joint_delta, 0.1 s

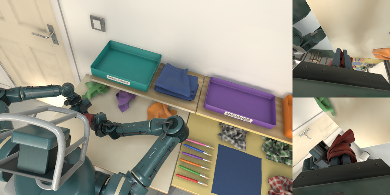R joints 110 23 -124 127 7 -25 -147, 372 91 210, 30 81 -51, -54 -29 -79, 9. L joints 84 54 -90 113 116 -66 121, 377 107 178, -21 -56 -81, 94 -34 0, 9. Torso joints 326. Base. Camera -83 -305 1167, 59 14 -80, 33 -94 7

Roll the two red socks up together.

R496493501494499498501501 L500500500500500500500491 B500500500
